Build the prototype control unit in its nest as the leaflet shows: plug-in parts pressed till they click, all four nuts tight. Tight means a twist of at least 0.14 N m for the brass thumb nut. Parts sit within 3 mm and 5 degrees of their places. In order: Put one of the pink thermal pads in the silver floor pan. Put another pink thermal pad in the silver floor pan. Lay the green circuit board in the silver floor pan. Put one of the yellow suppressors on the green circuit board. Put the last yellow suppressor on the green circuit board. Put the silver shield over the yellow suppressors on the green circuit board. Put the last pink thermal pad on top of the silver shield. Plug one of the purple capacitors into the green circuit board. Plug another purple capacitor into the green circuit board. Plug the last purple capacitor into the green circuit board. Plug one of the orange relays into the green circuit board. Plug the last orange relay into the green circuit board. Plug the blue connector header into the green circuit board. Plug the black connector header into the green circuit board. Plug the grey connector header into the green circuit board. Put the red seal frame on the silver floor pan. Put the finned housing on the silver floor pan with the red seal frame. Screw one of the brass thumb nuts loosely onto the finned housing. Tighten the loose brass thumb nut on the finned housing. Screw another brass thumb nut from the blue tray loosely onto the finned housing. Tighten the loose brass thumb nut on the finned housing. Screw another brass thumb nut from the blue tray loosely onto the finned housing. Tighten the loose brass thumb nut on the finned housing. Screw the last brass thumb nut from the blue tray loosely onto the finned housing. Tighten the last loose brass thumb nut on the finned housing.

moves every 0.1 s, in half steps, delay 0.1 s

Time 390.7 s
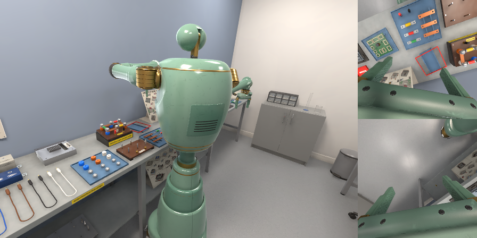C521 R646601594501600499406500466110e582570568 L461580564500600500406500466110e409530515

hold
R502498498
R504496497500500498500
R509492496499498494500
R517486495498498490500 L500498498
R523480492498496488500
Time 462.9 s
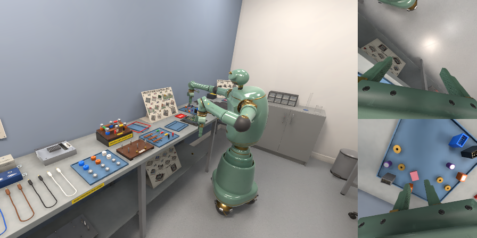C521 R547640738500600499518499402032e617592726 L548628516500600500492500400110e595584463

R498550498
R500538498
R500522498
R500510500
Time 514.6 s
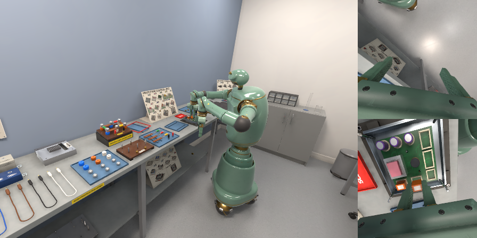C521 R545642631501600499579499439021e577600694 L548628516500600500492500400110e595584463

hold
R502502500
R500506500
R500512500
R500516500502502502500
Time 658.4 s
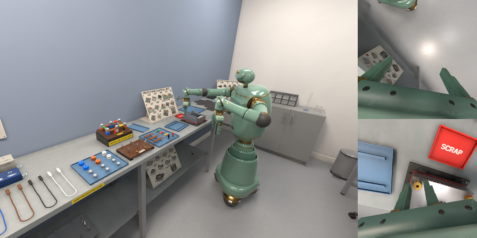C521 R527638638500600500492500600028e576594690 L579628528500600500507500400110e634584482

R500502500500384500500
R500500500500384500500
R502500500500384500500
R502500500500386500500
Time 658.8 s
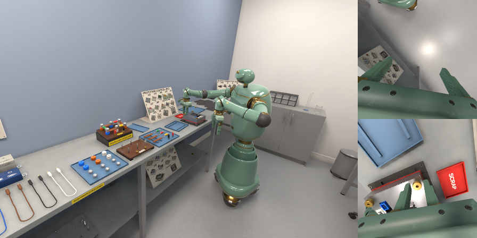C521 R527638638501600500419500558028e576599688 L579628528500600500507500400110e634584482

R502500500500400502500
R502502500500416502500
R500500500500452500500
hold
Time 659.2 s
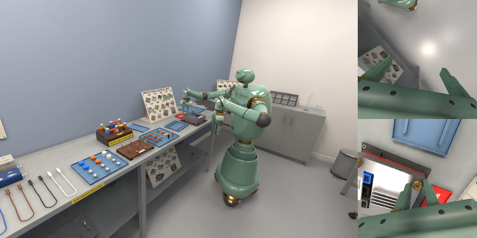C521 R527639638500600500400500494028e577603686 L579628528500600500507500400110e634584482

hold
hold
R502498502500500500472
hold
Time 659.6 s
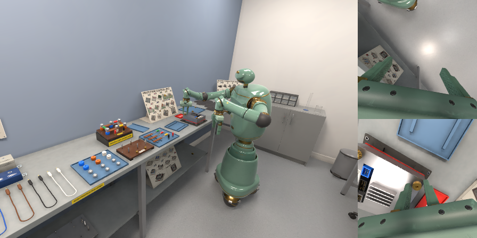C521 R527639638501600500400501491023e577603686 L579628528500600500507500400110e634584482

hold
hold
R500500500500518500500
R500500500500550500500
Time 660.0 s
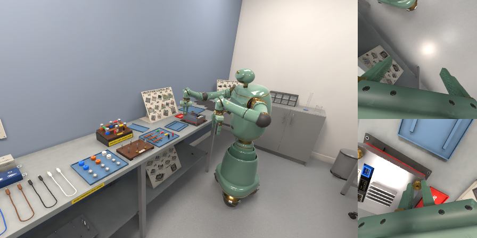C521 R527639638501600500400501496018e577603687 L579628528500600500507500400110e634584482

R500500500500582500500
R500500500500602500500
R502500500500612500500
R502500500500614500500
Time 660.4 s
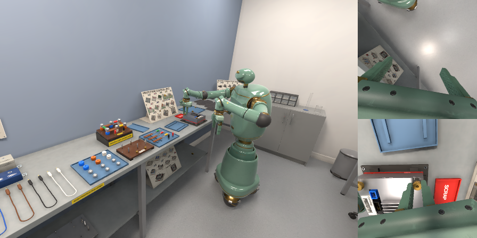C521 R527639638500600500421500562018e576598689 L579628528500600500507500400110e634584482

R502500500500616500500
R502500500500614500500
R502500500500616500500
R502500500500616500500
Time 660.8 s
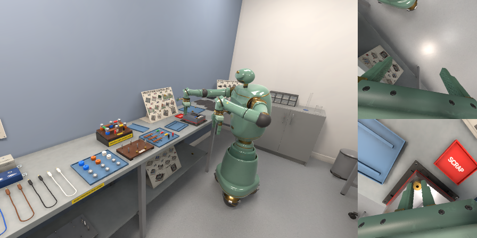C521 R527639638500600500496500600018e576593691 L579628528500600500507500400110e634584482

R502500500500616500500
R502500500500614500500
R502500500498614500500
R502500500498616500500
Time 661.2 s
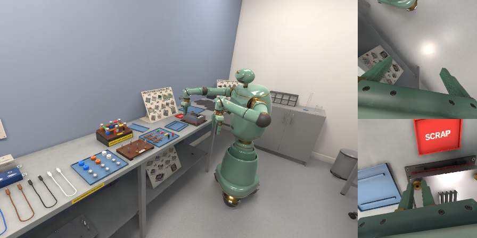C521 R527639638500600501573500569018e576588692 L579628528500600500507500400110e634584482

R502500500498616500500
R502500500500616500500
R502500500500616500500
R502500500498614500500
